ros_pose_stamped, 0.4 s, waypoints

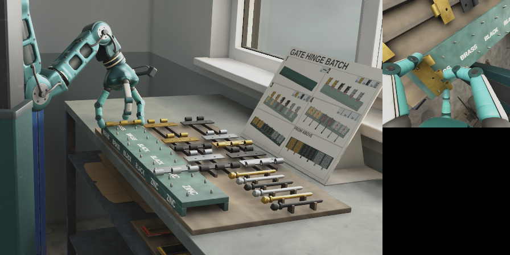R 298 -257 66, -42 -21 -88, -78 58 23, 69, tips 0 -61 152, 2 1 139, -57 33 152. Base. Camera -1248 -491 476, 96 3 -26, 5 -100 5
pose: {position: {x: 0.2983, y: -0.2569, z: 0.0659}, orientation: {x: 0.460, y: -0.855, z: -0.007, w: 0.241}}
gripper: {position: 0.0694}
thumb: {thumb_x: 0.0000, thumb_y: -0.0614, thumb_z: 0.1521}
index: {index_x: 0.0018, index_y: 0.0010, index_z: 0.1385}
middle: {middle_x: -0.0568, middle_y: 0.0328, middle_z: 0.1522}
base: {forward: 0.0000, left: 0.0000, turn_left: 0.000}

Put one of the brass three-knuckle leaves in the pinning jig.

pose: {position: {x: 0.2983, y: -0.2569, z: 0.0668}, orientation: {x: 0.460, y: -0.855, z: -0.008, w: 0.241}}
gripper: {position: 0.0755}
thumb: {thumb_x: 0.0000, thumb_y: -0.0648, thumb_z: 0.1520}
index: {index_x: 0.0052, index_y: 0.0028, index_z: 0.1401}
middle: {middle_x: -0.0597, middle_y: 0.0344, middle_z: 0.1523}
